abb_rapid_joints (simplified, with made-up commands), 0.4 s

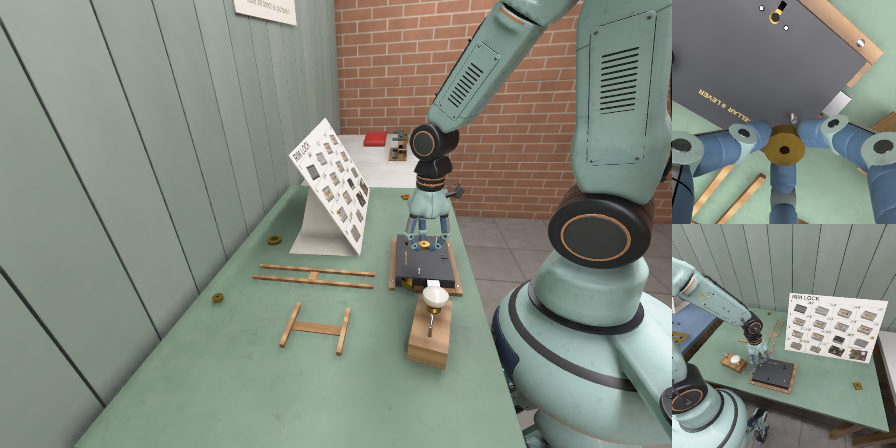R joints 32 -1 142 8 32 -135, 225 -145 111, 0 0 -100, -12 99 0, 20, tips 0 -18 146, 16 10 146, -15 8 146. Torso joints 274. Base. Camera 290 495 524, 20 -85 -49, -98 -20 -6
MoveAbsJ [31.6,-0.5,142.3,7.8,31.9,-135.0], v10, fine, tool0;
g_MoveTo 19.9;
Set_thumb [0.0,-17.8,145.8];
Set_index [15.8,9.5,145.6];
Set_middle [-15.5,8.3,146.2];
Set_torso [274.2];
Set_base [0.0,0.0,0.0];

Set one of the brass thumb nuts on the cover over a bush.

MoveAbsJ [28.1,4.7,145.0,9.9,23.6,-142.7], v150, fine, tool0;
g_MoveTo 5.0;
Set_thumb [0.0,-2.7,138.4];
Set_index [-2.8,0.3,134.8];
Set_middle [5.3,-2.0,133.3];
Set_base [-0.1,-0.1,0.0];
